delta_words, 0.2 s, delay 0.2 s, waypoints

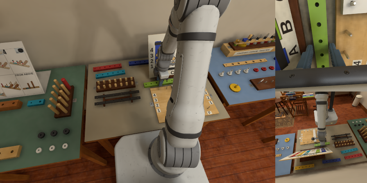R 136 660 514, 0 100 0, 18 0 -98, 35. Base. Camera 675, 0 83 55, 100 0 0

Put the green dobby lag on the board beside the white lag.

R down 10 tipaway 0
